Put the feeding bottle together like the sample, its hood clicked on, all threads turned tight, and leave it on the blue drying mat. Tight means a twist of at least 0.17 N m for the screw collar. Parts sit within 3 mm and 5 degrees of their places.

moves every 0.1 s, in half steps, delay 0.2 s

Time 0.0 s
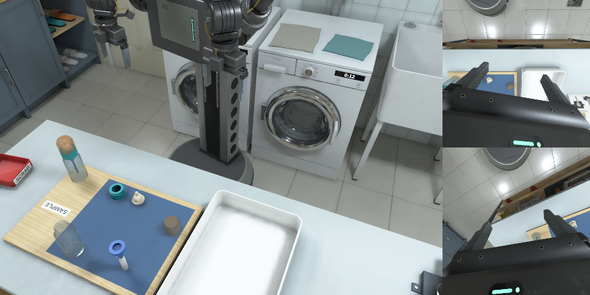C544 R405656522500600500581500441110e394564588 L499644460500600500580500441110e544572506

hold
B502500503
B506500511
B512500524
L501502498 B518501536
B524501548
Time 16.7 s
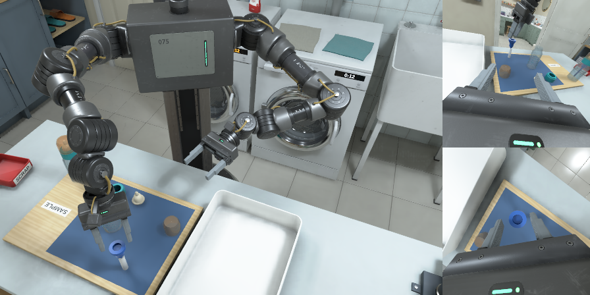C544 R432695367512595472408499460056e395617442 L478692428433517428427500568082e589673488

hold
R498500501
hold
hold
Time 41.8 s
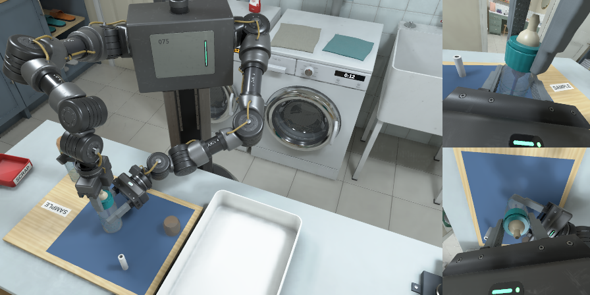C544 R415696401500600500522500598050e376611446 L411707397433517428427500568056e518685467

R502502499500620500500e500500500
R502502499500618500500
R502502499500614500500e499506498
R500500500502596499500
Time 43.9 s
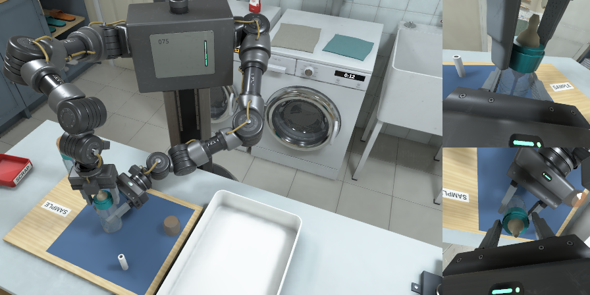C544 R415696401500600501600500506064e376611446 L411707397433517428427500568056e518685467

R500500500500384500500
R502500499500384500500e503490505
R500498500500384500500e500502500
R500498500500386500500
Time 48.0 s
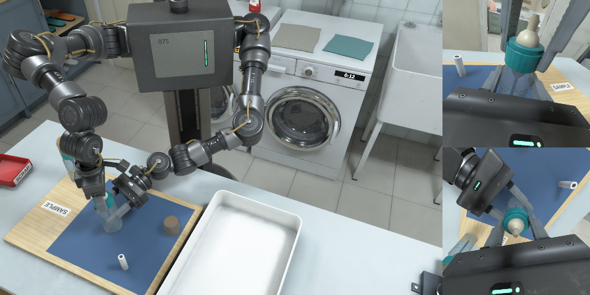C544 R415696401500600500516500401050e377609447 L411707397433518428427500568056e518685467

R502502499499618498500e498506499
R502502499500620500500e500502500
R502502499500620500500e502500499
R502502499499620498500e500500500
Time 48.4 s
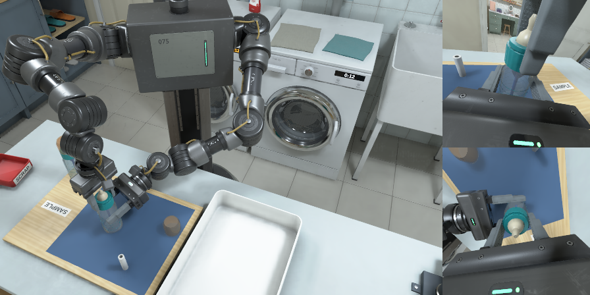C544 R415696401500600499446499416050e376611446 L411707397433518428427500568056e518685467

R501502498499620498500e500502500
R499502498499618498500e499504498
R501502498499618498500e499502498
R501502498500620500500e498502501
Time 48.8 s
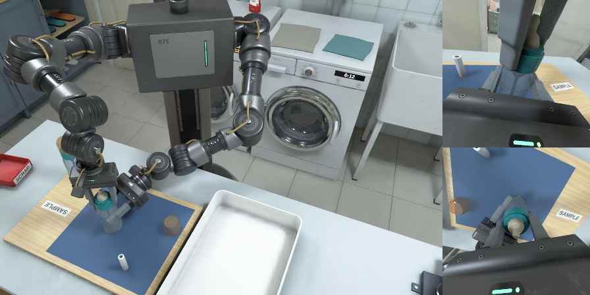C544 R415696401499600499400499496050e376611446 L411707397433518428427500568056e518685467

R501502498499620498500e502500499
R499502498499620498500e498502501
R499502498499618498500e498500501
R500502500499618498500
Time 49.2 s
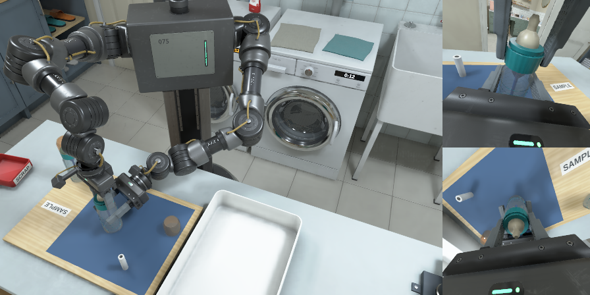C544 R415696401499600500430499572050e377611446 L411707397433518428427500568056e518685467

R500502500500620500500e498500501 L498500501
R498502501500620500500
R498502501500620500500e500498500
R500502500500620500500e498500501
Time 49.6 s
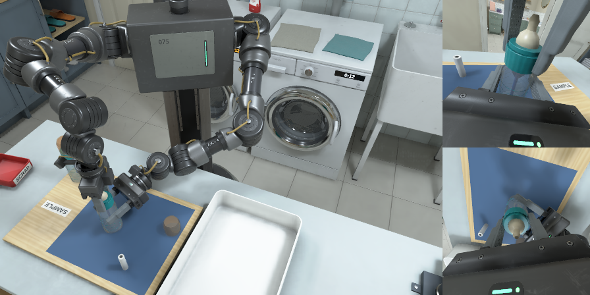C544 R415696401500600500507500600050e376611446 L411707397433518428427501568056e518685467

R500502500500620500500e504498499 L500500500
R500502500500618500500e499504498
R500502500500618500500
R500502500500612500500e498506499
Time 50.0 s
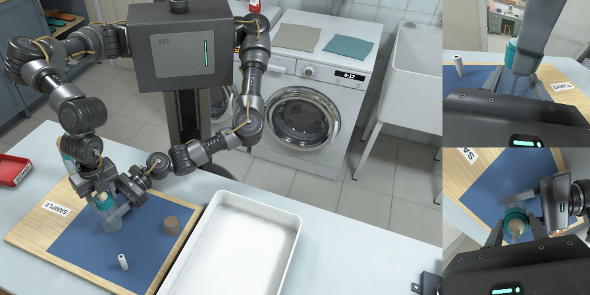C544 R415697401500600500580500560050e376611446 L411707397433518428427501568056e518685467

R500502500502588499500
R502502499502558499500 L500500500
R502500499500530500500
hold
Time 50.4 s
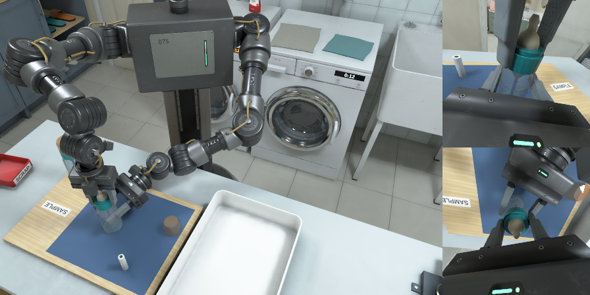C544 R415697401500600500599500489050e376612446 L411707397433518428427501568056e518685467

R502502499499502498500
hold
hold
R502500499500500500513
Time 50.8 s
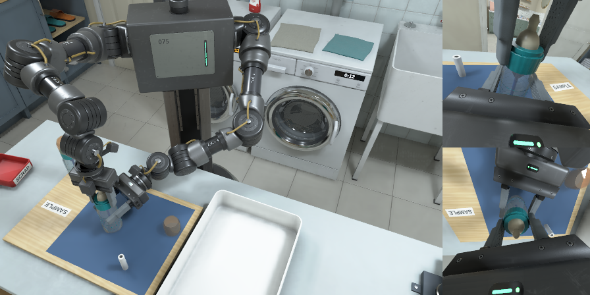C544 R415697401500600500597500476050e375613445 L411707397433517428427500568056e518685467

hold
hold
hold
R500500500499494498500e501494502
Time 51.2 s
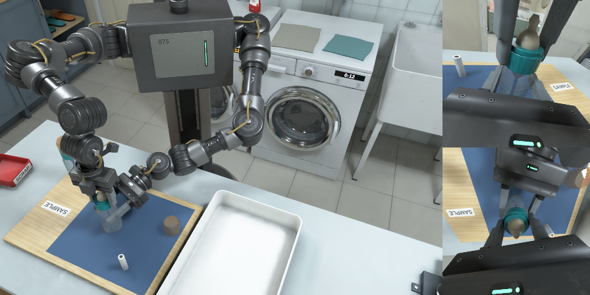C544 R415697401500600500597500475050e376613445 L411707397433517428427500568056e518685467

R500500500499468498500e501488504
R499500502500438500500
R498500501500414500500
R498500501500400500500
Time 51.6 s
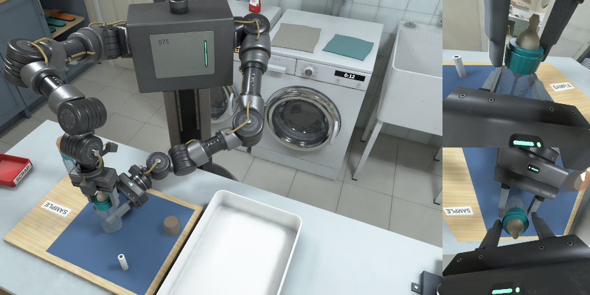C544 R415697401500600500598500479063e376612446 L411707397433518428427501568056e518685467

R500500500500392500500e512476507
R500498500500388500500
R500498500500390500500e507490502 L500500500
R500498500500390500500
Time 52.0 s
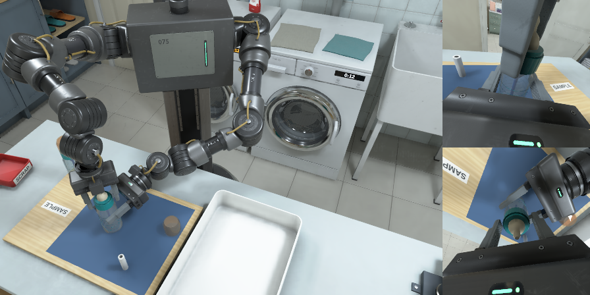C544 R415697401500600501591500541063e377609447 L411707397433518428427500568056e518685467

R500502500500390500500e499502498
R500500500500390500500e498506499
R500500500500390500500 L502500499
R502500499500390500500e500500500
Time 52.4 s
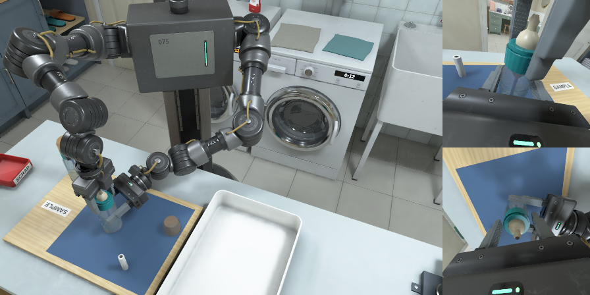C544 R415697401500600501535500594063e378607447 L411707397433518428427500568056e518685467

R502498499500390500500
R500500500500390500500e498504499
R500500500500390500500
R500502500500394500500e496502501
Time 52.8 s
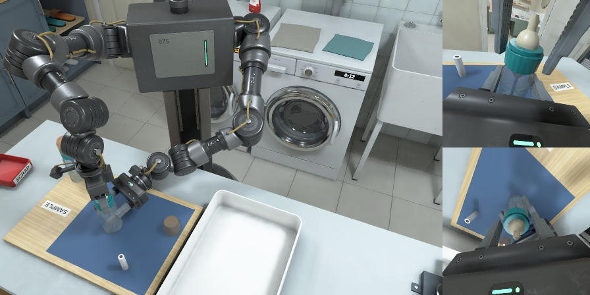C544 R415697401499600500449499586063e378607447 L411707397433517428427500568056e518685467

R500498500499406498500
R500500500499426498483
R500500500500456500500
hold
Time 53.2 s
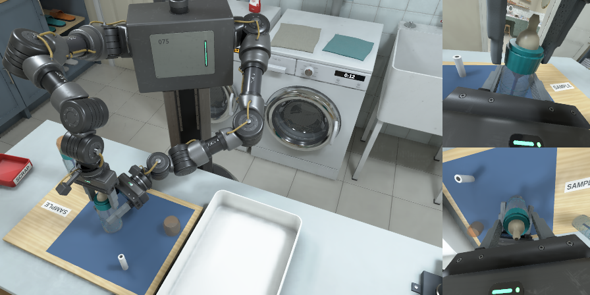C544 R415697401500600500404500529063e378607447 L411707397433517428427500568056e518685467

hold
hold
hold
hold
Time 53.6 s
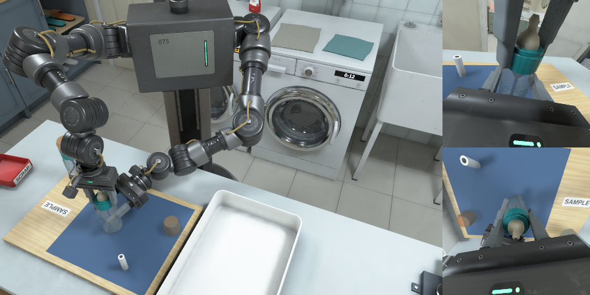C544 R415697401500600500401500510050e379606447 L411707397433517428427500568056e518685467

hold
R500500500500530500500
R500500500500562500500
R500500500500588500500
R500500500500602500500
R500500500500612500500
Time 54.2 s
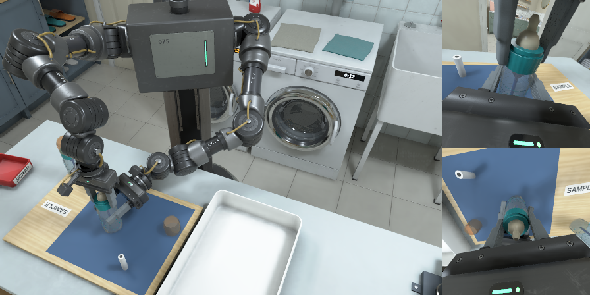C544 R415697401500600500407500538050e378608447 L411707397433517428427500568056e518685467

R500500500500614500500e497510497
R500500500500614500500
R502500501500612500500e506498498
R502500499500614500500
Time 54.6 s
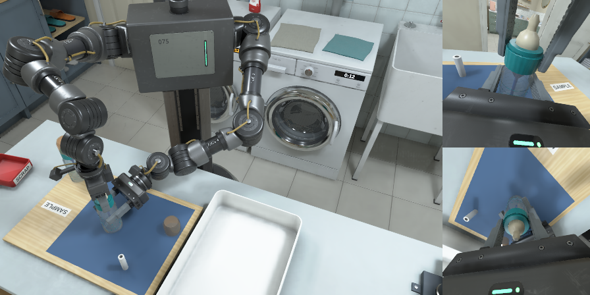C544 R415697401500600500462500592050e376611446 L411707397433518428427500568056e518685467

R502500499500614500500e504496501
R500500500502614499500
R500500500502612499500e502496501
R500500500500614500500e500498500
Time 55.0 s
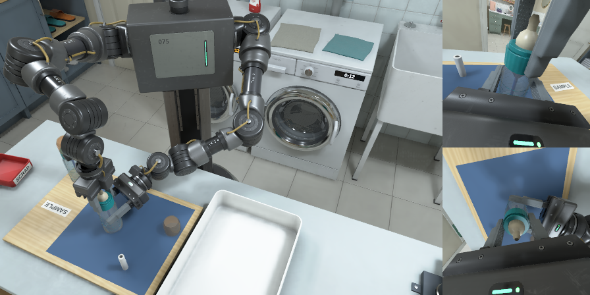C544 R415697401499600500541500591050e376612446 L411707397433518428427500568056e518685467

R500500500500612500500e501494502
R502500499500614500500
R502500499501610498500e493512498
R501500502501590498500
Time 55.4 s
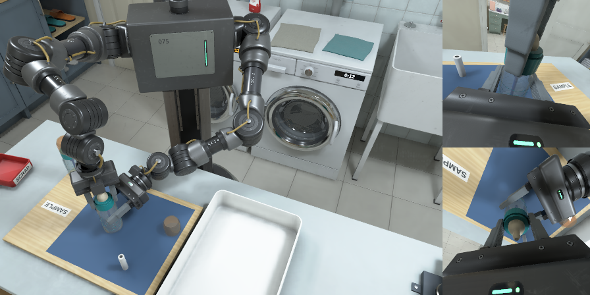C544 R415697401499600500590501543050e376611446 L411707397433518428427500568056e518684467

R499500502501562498500 L499500498
R502500499499534498500 L499500498
hold
R502500499
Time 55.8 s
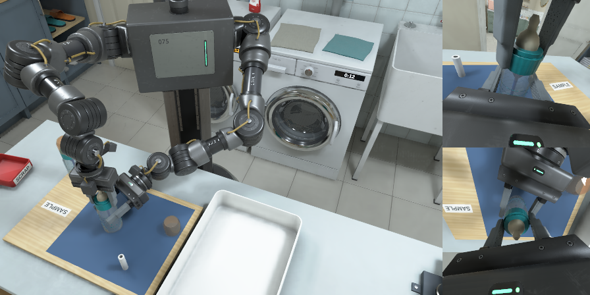C544 R415697401500600500598500481050e375614445 L411707397432518429428501569056e519684467

hold
R502500499502502499500
R502500499502514499500
R502500499499524498500
R502500501499520498500
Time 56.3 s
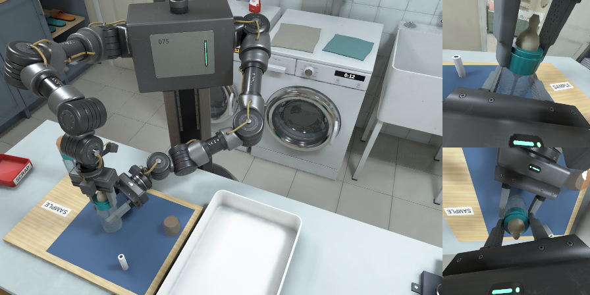C544 R415697401500600500598500478050e375614445 L411707397432518428427500569056e519684467

R501500502
R502500501
R502500501
R502500501500504500513
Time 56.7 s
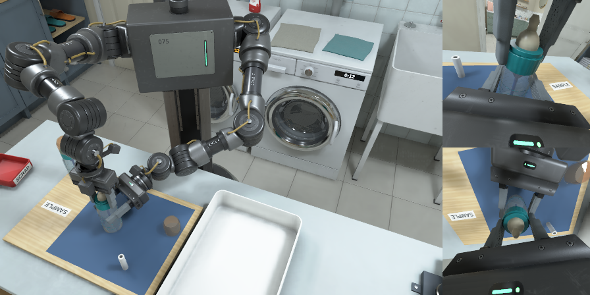C544 R415697401500600500595500469050e375615445 L411707398431517429428501570056e519685467

hold
hold
hold
R500498500 L500500500
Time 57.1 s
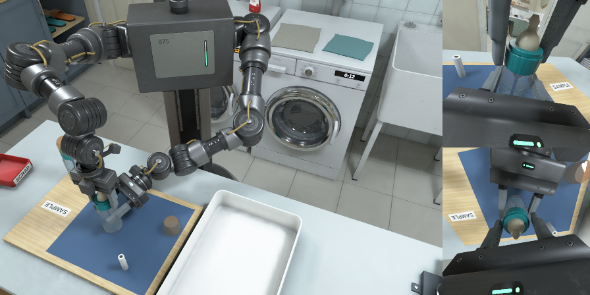C544 R415697401500600500595500468063e375615445 L411707397433518428427500568056e518685467

R500488500e501488504
R500474500500496500500e505472509
R500454500500484500500e510456514
R501438502500470500500e511448518
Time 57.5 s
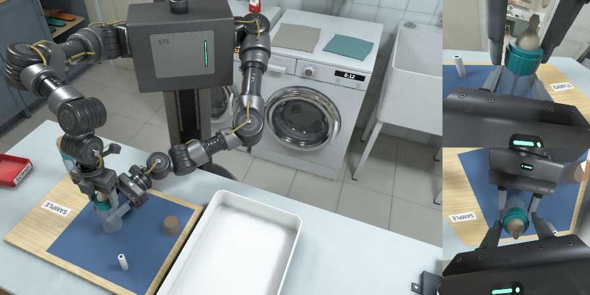C544 R415697401500600500594500467063e375614445 L411707397433518428427500568056e518685467

R500422500500452500500e518442520
R502416499502436499500e524436527
R506412500502418499500e536424534
R512412499500406500500e545424537
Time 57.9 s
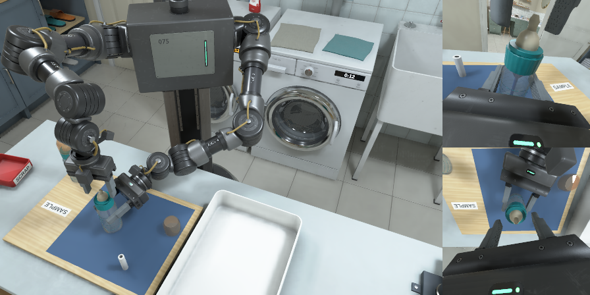C544 R415687401500600500598500482063e377604449 L411707397433517428427500568056e518685467

R522414498500400500500e555432535
R535422499500400500500e563450526
R547436498500398500500
R557454497500396500503
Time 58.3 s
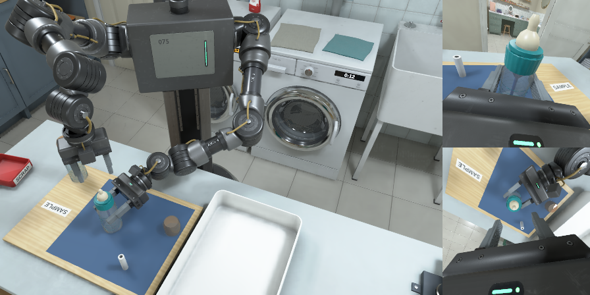C544 R418666401500600500587499549063e386589456 L411707397433517428427500568056e518685467

R567478496500398500500
R578498496500398500500e570508498
R579522495500398500500e561524488
R577538494500398500500e554532485
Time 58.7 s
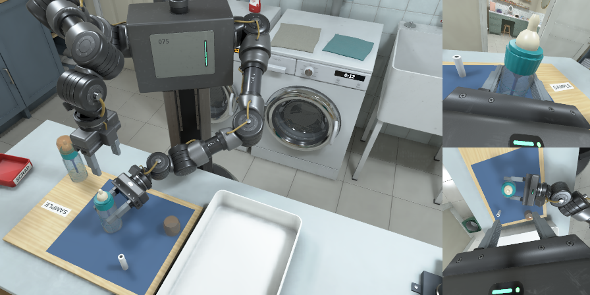C544 R429656400500600501533499595066e401583460 L411707397433517428427500568056e518685467

R571552495498398501500e545536482
R565558497498398499500e537542477
R557568497499398498500e531548475
R551574497500398500500e529550476
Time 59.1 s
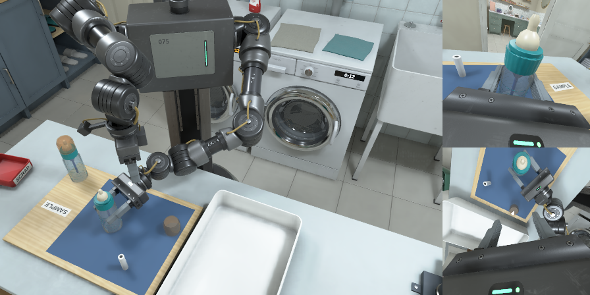C544 R443661399499600501470499595066e413589457 L411707397433518428427500568056e518685467

R543576497500398500500e522552475
R537580498500398500500e517552477
R529584499499400498500e508552477
R520586499499400498500e504552478
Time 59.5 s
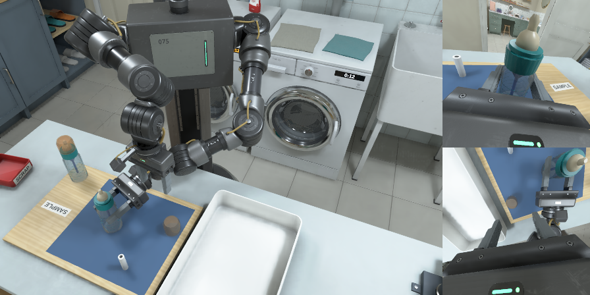C544 R455676399499600500414499550066e419599452 L411707397433518428427500568056e518685467

R512586499499400498500e498558476
R506584500500404500500e494556479
R502574499500418500500e493548483
R500562500500434500500e492546486
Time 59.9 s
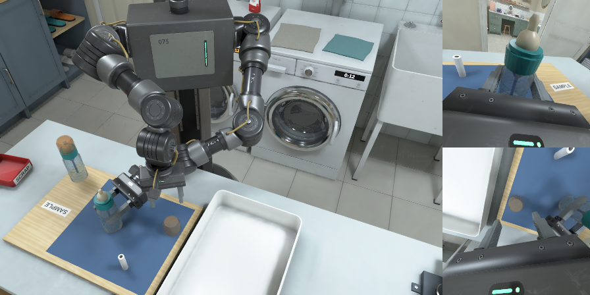C544 R460695398500600500404500472066e421611447 L411707397433518428427500568056e518685467

R498546501500454500500
R500532500500472500500
R500518500498486499500
R500512500
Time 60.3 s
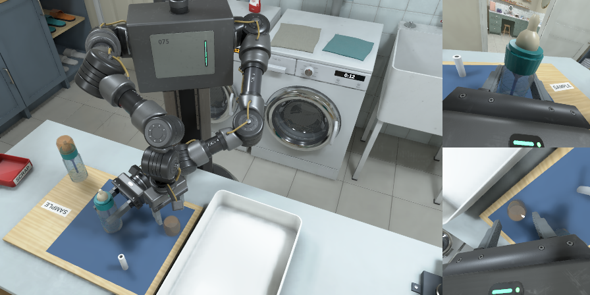C544 R461708399500600500427500432066e420620444 L411707397433517428427500568056e518685467

R500506500500500500500
hold
R500500500
hold
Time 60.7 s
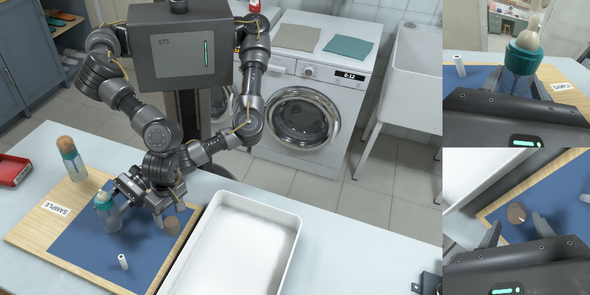C544 R460712398500600499433500426066e420621443 L411707397433518428427501568056e518685467

hold
hold
R500520500
R500540500500502500500
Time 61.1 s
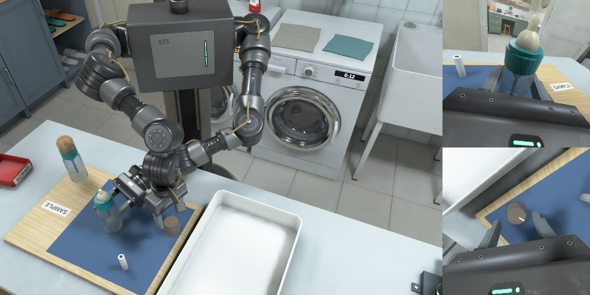C544 R460712398500600500433500426066e420621443 L411707397433518428427500568056e518685467

R500552500
R499548498e500544492
R500534500
R498518501500500500477
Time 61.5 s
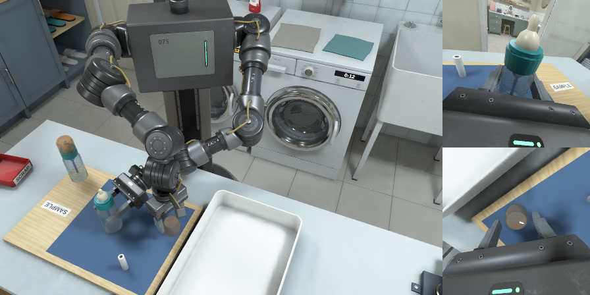C544 R460717398500600500432500426066e421626443 L411707397433518428427500568056e518685467

R500506500
R500502500
hold
hold
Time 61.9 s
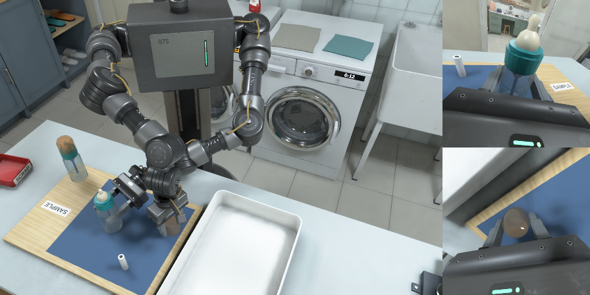C544 R460723398500600500432500426050e421631442 L411707397433518428427500568056e518685467

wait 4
R500502500
R498502499
hold
R500502500
R500498500
R500480500
R500456500
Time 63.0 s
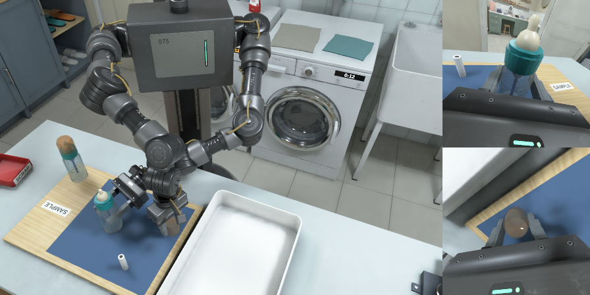C544 R460723398500600500432500426046e420631442 L411707397433517428427500568056e518685467

R500420500499500498500
R500394500
R494378500499500498500
R486376502499500498500
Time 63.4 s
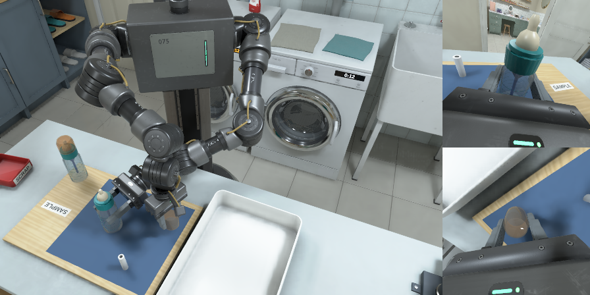C544 R460715398501600499432500426046e419625442 L411707397433517428427500568056e518685467

R473378501497500497500
R459384503
R441390504499500498500
R425400506499500498500
